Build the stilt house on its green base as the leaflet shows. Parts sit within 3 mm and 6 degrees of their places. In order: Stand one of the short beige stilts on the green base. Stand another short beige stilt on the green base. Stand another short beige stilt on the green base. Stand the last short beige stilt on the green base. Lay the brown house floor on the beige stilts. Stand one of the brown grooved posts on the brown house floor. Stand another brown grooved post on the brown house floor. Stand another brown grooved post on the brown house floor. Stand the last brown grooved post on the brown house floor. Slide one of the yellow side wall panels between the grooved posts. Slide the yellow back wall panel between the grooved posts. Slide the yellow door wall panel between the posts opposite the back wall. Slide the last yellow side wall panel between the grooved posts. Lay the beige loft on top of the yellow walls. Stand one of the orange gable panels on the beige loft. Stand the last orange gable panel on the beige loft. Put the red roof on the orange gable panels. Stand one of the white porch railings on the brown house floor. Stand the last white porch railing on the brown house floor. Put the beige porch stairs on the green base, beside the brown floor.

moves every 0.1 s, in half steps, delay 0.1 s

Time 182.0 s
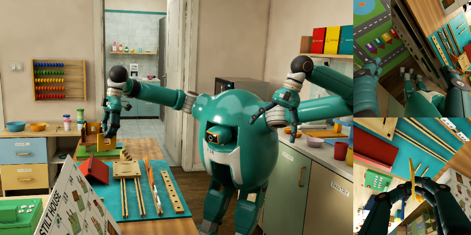C512 R437586551484597479566495425000t500493645i512509646m488509646e449550635 L587566519462592489415470544126t500575645i512427647m488427647e674544542

B500500499
B501499492
B502499479
Rt500521488i500482491 B504498465
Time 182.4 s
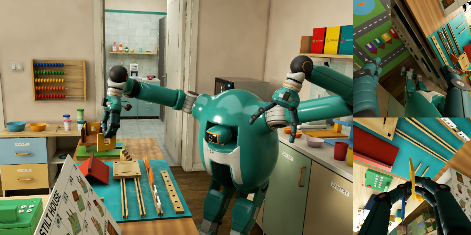C512 R437586553484597479566495425000t500493645i512509646m488509646e449550636 L586566519462592490415470544126t500575645i512427647m488427647e673544541

B506497452
B507497441
B508496433
B508496429
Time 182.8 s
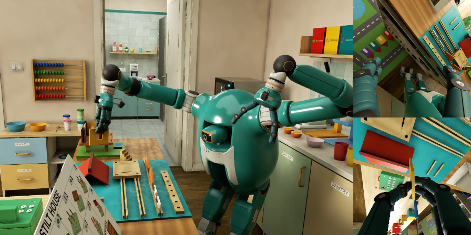C512 R424586572481597482555495416000t500493645i512509646m488509646e447550653 L567566518461592495422470555126t500575645i512427647m488427647e656544528

B508496428
B508496429
B507496435
B506497443
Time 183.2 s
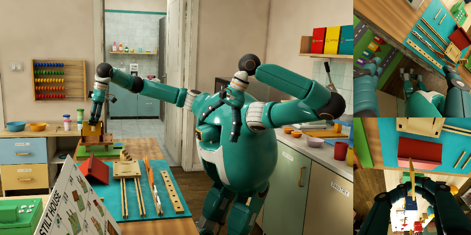C512 R409586605478596486536495407000t500493645i512509646m488509646e449550679 L537566521461592504436470571126t500575645i512427647m488427647e627544512

B505498454
B504499467
B502499482
hold
